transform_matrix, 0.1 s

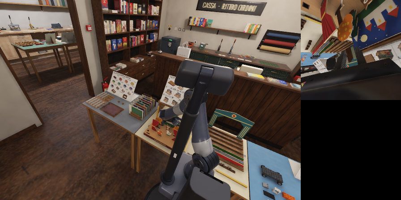R 380 243 193, 62 -41 -67, 56 83 1, 30. Base. Camera -453 137 972, 73 36 -58, 49 -87 9
matrix: -0.549 0.560 0.620 0.380 0.379 0.828 -0.412 0.243 -0.745 0.009 -0.667 0.193; gripper: 0.030
base: 0.000 0.000 0.000

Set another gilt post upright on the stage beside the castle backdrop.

matrix: -0.498 0.657 0.566 0.369 0.436 0.754 -0.491 0.190 -0.749 0.002 -0.662 0.180
